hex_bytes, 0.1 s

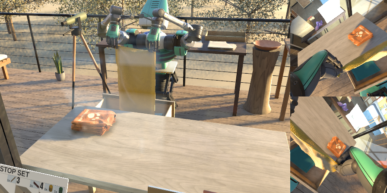R -205 497 1732, -6 96 28, -16 27 -95, 0, tips 15 40 124, 21 51 126, 3 48 126, -13 47 122, -28 49 109. L 17 503 1661, -4 95 31, 29 -29 91, 0, tips 15 -40 125, 21 -55 127, 3 -55 127, -12 -47 122, -27 -49 109. Base. Camera 1733, -2 45 89, 100 4 0

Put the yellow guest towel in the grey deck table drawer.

80182D82E8357EE7F3FFC8008008008008008008008008008008008008008008007F47D48277C98017FAFFF800800800800800800800800800800800800800800800800800800
